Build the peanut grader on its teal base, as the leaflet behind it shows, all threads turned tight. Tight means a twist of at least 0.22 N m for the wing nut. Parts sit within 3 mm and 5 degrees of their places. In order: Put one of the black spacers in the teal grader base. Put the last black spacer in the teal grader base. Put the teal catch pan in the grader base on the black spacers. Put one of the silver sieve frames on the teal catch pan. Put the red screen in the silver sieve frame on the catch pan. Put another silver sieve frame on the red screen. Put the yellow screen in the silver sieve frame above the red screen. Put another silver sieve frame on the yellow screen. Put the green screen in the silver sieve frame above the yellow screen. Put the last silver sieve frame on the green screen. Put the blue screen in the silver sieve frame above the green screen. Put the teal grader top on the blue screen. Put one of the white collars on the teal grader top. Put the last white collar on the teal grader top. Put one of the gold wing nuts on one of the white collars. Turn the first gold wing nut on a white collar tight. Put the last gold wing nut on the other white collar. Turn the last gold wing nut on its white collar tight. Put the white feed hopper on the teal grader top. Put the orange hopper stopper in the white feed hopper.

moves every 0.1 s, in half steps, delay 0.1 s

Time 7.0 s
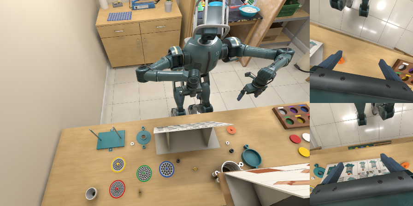C556 R548703391500600500598499518110e477661411 L645706391501600500599500517110e700663440

hold
R500496500 L500496500
R500486500e500486500 L500486500e500486500
R500470500e500470500 L500470500e500470500
R500458500e500460500 L500458500e500460500
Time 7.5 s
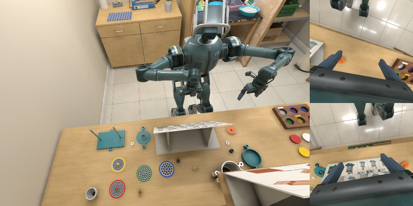C556 R548701391500600500598499518110e477659411 L645703391501600500599499517110e699662440

R500450500e502456500 L500450500e498456500
R500454500e500458500 L500454500e500458500
R500458500e500458500 L500458500e500458500
R500460500e500458500 L500460500e500458500
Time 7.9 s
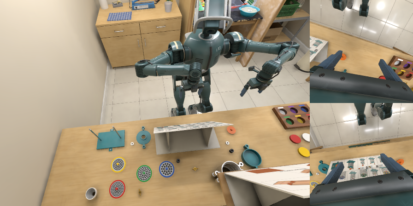C556 R548690391500600500598499518110e477650411 L645693391501600500599499517110e699653440

R500462500e500460500 L500462500e500460500
R500460500e500460500 L500460500e500460500
R500460500e500460500 L500462500e500462500
R500462500e500462500 L500462500e500462500
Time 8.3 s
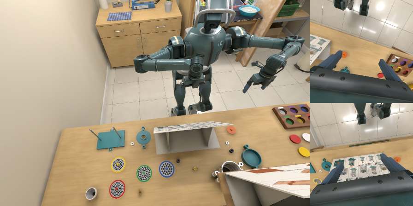C556 R548681391500600500598499518110e477641411 L645684391501600500599499517110e699644440

R500464500e500464500 L500464500e500462500
R500464500e500464500 L500464500e500464500
R500470500e498466500 L500470500e502466500
R500484500e498474500 L500482500e502474500
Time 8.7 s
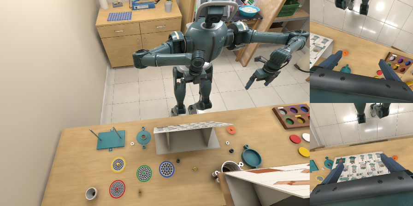C556 R548673391501600500598499518110e477633411 L645676391501600500599499517110e699635440

hold
R500500500
hold
L500498500
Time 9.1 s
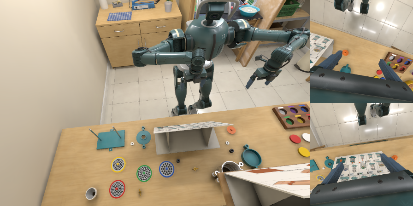C556 R548672391500600500598500518110e477629411 L645674391501600500599499517110e699632440

hold
hold
L499500494498500500500
L498502486492500501500
L497504478488500502500
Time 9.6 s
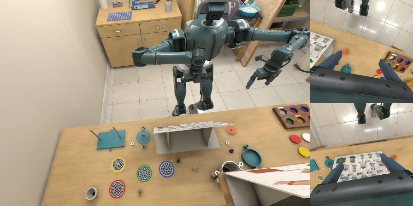C556 R548672391500600500598499518110e477629411 L644674390500600499599500517110e699632440

L496504468484500502500e500496502
L496504456478500503500e500496502
L495500448472500504500e502496504
L496500440468502504500e502498504
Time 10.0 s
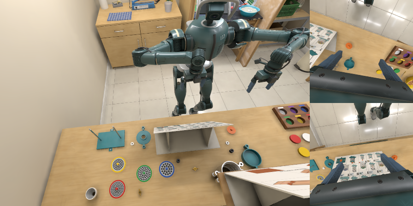C556 R548672391500600500598499518110e477629411 L644675382498599484599504517110e699632440

L495494432464504505500e501494504
L492488424460506505500e503496506
L492482422456510504500e502498504
L490474423452514500500e502498504
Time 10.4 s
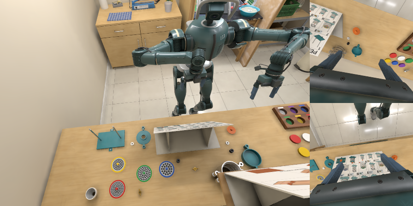C556 R548672391500600500598499518110e477629411 L642674367494591458599511511110e700631441

L486464423450518501500e503496506
L480458426447522499500e503496506
L475450431445528497500e503496506
L468444444445534495500e503496506
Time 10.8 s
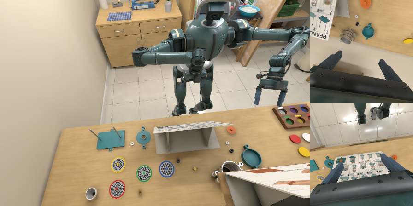C556 R548672391500600500598499518110e477629411 L639666350486568429599511491110e700630441

L462442459445538493500e505496507
L452444474444542491500e503496506
L444450491448546489500e503496506
L441452508449552482500e503496508
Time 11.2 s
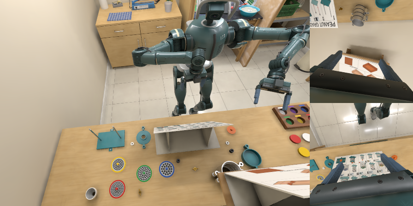C556 R548672391500600500598499518110e477629411 L629654342465537414592495460110e701629443

L452448522442556469500e508494515
L478442531429556449500
L505442536419548432500
L519454540416544424500
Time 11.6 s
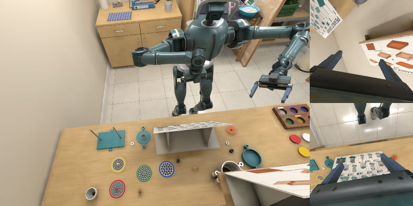C556 R548672391501600500598499518110e477629411 L622642347438513423560445442110e702627446

L524476545417544420500
L529498549423542419500
L537518550429540418500
L545534549437540417500
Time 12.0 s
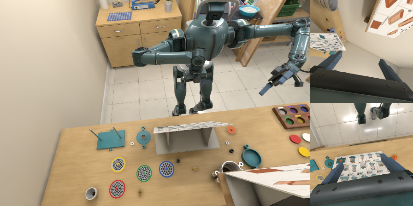C556 R548672391501600500598499518110e477629411 L628638357422514439496402483110e707627455

L552548546445538420500
L564556544451538422500
L574560541460536425500
L577560536469534429500
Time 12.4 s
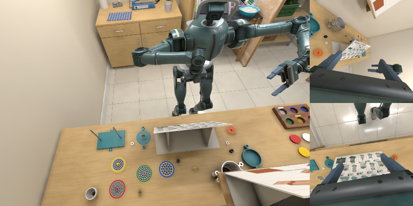C556 R548672391501600500598499518110e477629411 L640649367423540451442424530110e710627463

L583558534475532435500
L585554531482530440500
L583548530487528445500
L580542528492524451500
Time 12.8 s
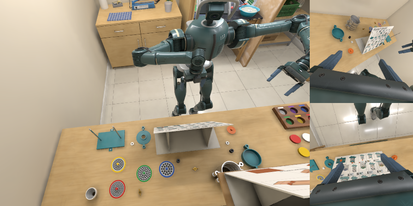C556 R548672391501600500598499518110e477629411 L659661374438566458425466557110e712628469

L574536527494522456500
L566530524497518462500
L555522519500514470500
L544516516501512478500
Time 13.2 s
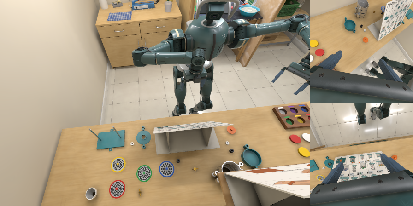C556 R548672391500600500598499518110e477629411 L674669380456582463428492569110e714630473

L532512514502508484500
L521508509501504490500
hold
L502502500500500498500
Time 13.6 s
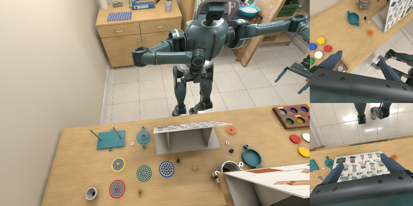C556 R548672391500600500598499518110e477629411 L681671382463586465431500573110e714631475

hold
hold
hold
R498492500502512500500
R494484501504526499500
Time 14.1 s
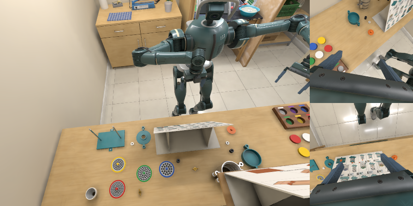C556 R548672391500600500598499518110e477629411 L681671382464587465431500573110e714631475

R484482498506546499500
R473482497508562501500
R467486498508570499500
R469492498508572497500e473498528
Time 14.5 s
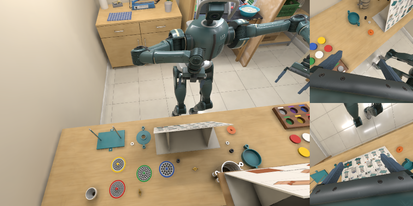C556 R545668391501600505599499485110e475629413 L681671382464586465431500573110e714631475

R471496498507574495500
R473496497507572495500
R473498497507574495500
R475500497507574493500
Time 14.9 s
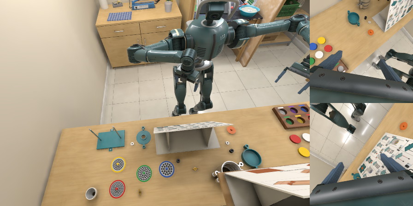C556 R538667391508599508576499435110e469630419 L681671382464586465431500573110e714631475

R477502497505572491500
R477502495503572492500
R477500493501574492500
R477500493501574490500e475512540
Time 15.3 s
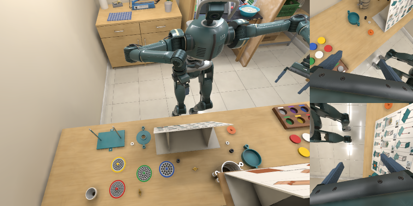C556 R533667390518598505529499404110e463634426 L681671382464586465431500573110e714631475

R477502493501574490500
R477502493499574490500
R477502491497574490500
R475502491495572493500
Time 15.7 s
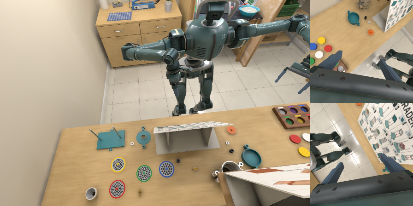C556 R528667388525596492473500404110e458638434 L681671382464586465431500573110e714631475

R473502491495574493500
R473502491493574493500
R471502492493574493500
R471502492491574495500
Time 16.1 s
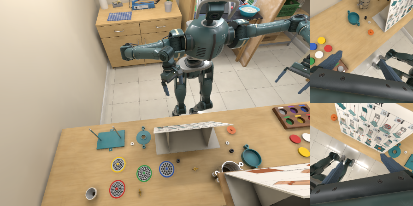C556 R522668386522594475425499433110e454642441 L681671382464586465431500573110e714631475

R469504492491574495500
R467504494492574497500
R465504494492574499500
R463504495490574499500
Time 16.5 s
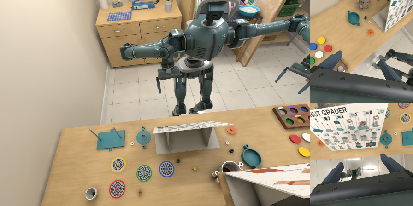C556 R515669385506592460401500484110e453644444 L681671382464586465431500573110e714631475

R461506495490574501500
R461506497490570503500e506484485
R461506497492564503500
R464504499492556503500
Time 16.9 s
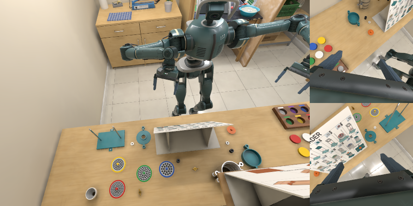C556 R507670384482589457408500539110e454642441 L681671382464586465431500573110e714631475

R472506500496540502500
R482504500498524502500
R492502501498512502500
hold
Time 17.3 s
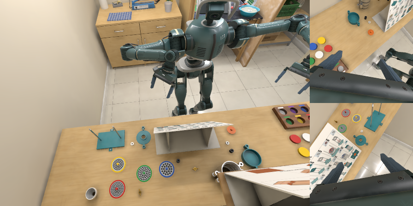C556 R501671383467587462424500566110e455641439 L681671382464586465431500573110e714631475

hold
hold
B500498499
B499492496
B497484491
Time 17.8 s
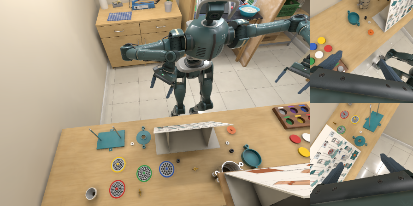C556 R500671383466586462426500567110e455641439 L681671382464586465431500573110e714631474

L496498501 B495477488
B495472486
B495470484
B495472485
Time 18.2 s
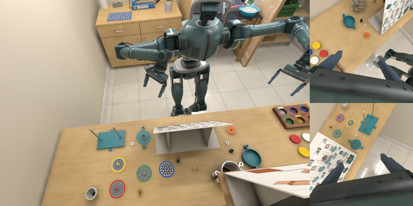C556 R487671387465586463428500569110e444641443 L667671379462586467434500575110e704631470

B496476487
B497483491
B498491495
R504498499
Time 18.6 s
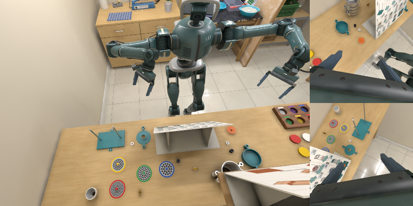C556 R472671390464586465431500572110e431641449 L651671376461587468437501578110e692631465

hold
hold
hold
hold
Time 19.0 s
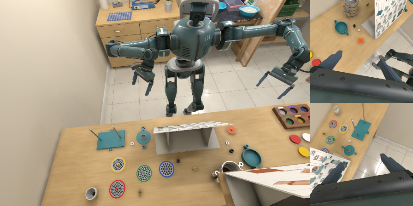C556 R472671391463586465431500572110e431641449 L651671376461586468437500578110e692631465

hold
hold
L494510491500498500460
L485524479498496502460e498510482
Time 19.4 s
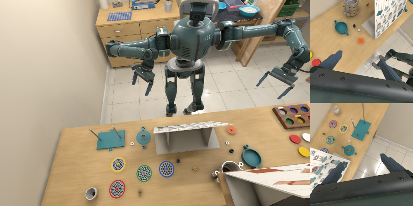C556 R471671391463586465431500572110e431641449 L651671375461586468437500578109e692631465

L473544461496490503460
L462562447496486503460
L456572436495482505460
L453576430491476508464
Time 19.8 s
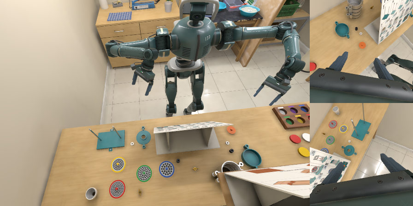C556 R471671391463586465431500572110e431641449 L644682366462585463431500572074e690632458

L455576430491474508500
L455578430489472506500e473520438
L454578428489470506500e465524432
L456576427489470506500e461530433
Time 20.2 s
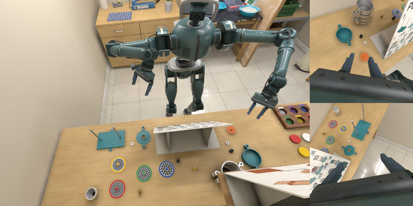C556 R471671391463586465431500572110e431641449 L634699350466580451418500557042e684635445

L454576428487470505500e455538430
L455576430487472505500e449542433
L457574429487472505500e441548433
L457574429487472505500
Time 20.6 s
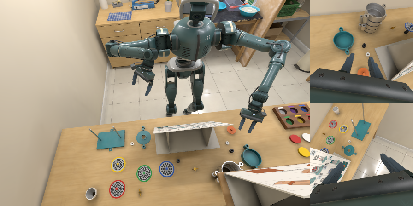C556 R471671391463586465431500572110e431641449 L624716335474574438408500538042e674643429

L455574430488474502500
L457572433490478502500
L466558444490484502500
L472548455492488500500
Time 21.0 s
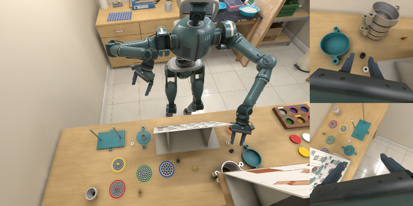C556 R471671391463586465431500572110e431641449 L614733321483569430402499522042e659658417

L481532467496490499500
L488518480498494500500
L496506491
hold
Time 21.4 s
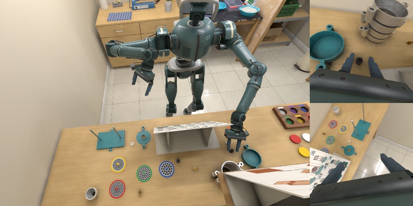C556 R471671391463586465431500572110e431641449 L610739315487567427401499517042e649667413

L502500500
hold
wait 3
L503512504
L504524507
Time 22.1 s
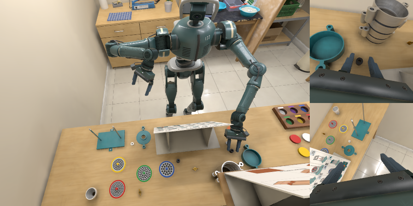C556 R471671391463586465431500572110e431641449 L611739314487567427401500517042e649667413

L503528505
L502520502
L498512500
hold
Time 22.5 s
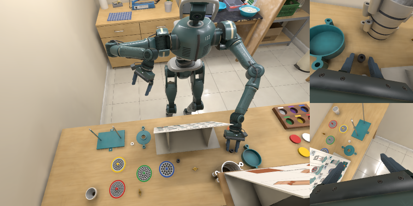C556 R471671391463586465431500572110e431641449 L611744316488567427401500516042e648671414

L500500500
L500500500500500498460
L500500500500500500460
L500500500500500500460
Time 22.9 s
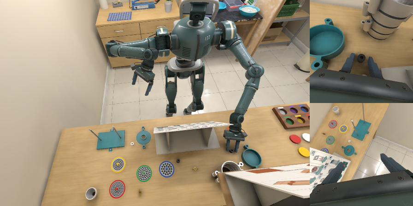C556 R471671391463586465431500572110e431641449 L611745315488567427401500517036e648671414

hold
L500500500
hold
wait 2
L503488522
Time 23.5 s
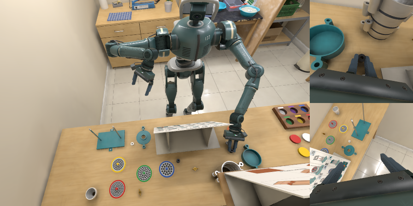C556 R471671391463586465431500572110e431641449 L611745315488567427401500516020e648671414

L507474545e558480523
L513460563e572470530
L514452575
L515444589
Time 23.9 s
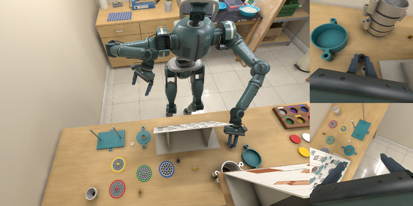C556 R471671391463586465431500572110e431641449 L612739324488567427401500516020e658668418

L517440599
L518438605e575464564
L515438601e562462561
L506438595e551466557
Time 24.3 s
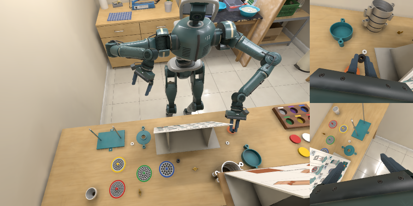C556 R471671391463586465431500572110e431641449 L616726345488567427401500517020e675661431

L492438588e536474546
L460436572e511476512
L430434554
L405436534500500500500
